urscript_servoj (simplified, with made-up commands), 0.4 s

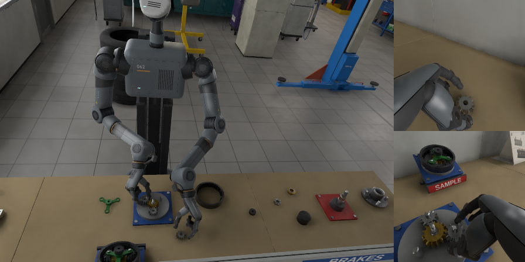R joints 1 12 -45 97 -30 -64 116, 525 -34 37, 37 45 -81, 68 -73 -9, 23, tips 17 18 123, 26 72 125, 6 45 64, -14 43 56. L joints 24 23 -45 74 -12 -53 129, 678 136 29, 47 -42 -78, -58 -81 9, 35, tips 16 -11 123, 27 -82 125, 6 -44 75, -13 -40 67. Torso joints 733. Base. Camera 1277 1 1034, -77 16 -62, 10 99 13
right: servoj([0.0173, 0.2127, -0.7923, 1.7001, -0.5221, -1.1124, 2.0311])
right: rq_move(193)
right: set_thumb([0.017, 0.018, 0.123])
right: set_index([0.026, 0.072, 0.125])
right: set_middle([0.006, 0.045, 0.064])
right: set_ring([-0.014, 0.043, 0.056])
left: servoj([0.4165, 0.3947, -0.7796, 1.2955, -0.2134, -0.9171, 2.2428])
left: rq_move(163)
left: set_thumb([0.016, -0.011, 0.123])
left: set_index([0.027, -0.082, 0.125])
left: set_middle([0.006, -0.044, 0.075])
left: set_ring([-0.013, -0.040, 0.067])
set_torso([0.733])
set_base([0.000, 0.000, 0.0000])

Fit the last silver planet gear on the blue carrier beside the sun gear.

right: rq_move(179)
right: set_thumb([0.017, 0.016, 0.123])
right: set_index([0.027, 0.078, 0.125])
right: set_middle([0.006, 0.044, 0.073])
right: set_ring([-0.013, 0.041, 0.064])
left: servoj([0.4309, 0.3663, -0.7872, 1.2278, -0.2361, -0.8824, 2.2661])
left: rq_move(162)
left: set_index([0.026, -0.081, 0.125])
left: set_middle([0.006, -0.043, 0.075])
set_base([0.000, 0.000, 0.0004])
